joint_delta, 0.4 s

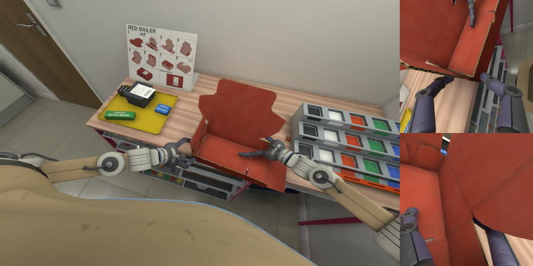R joints 32 27 -66 60 -7 21 103, 496 -104 927, 55 76 -34, 82 -42 39, 70, tips 0 -95 134, 0 -8 133. L joints 4 45 -56 115 0 -31 83, 339 134 943, 60 -51 -62, -80 -30 -53, 50, tips 0 34 146, 0 -32 147. Torso joints 673. Base. Head 17 57. Camera 77 22 1529, 52 16 -84, 29 -96 0

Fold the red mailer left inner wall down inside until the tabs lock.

R482489489485542496447496t500495493i500490484 L502499501500499500501499t500498500i500498500 B500500500
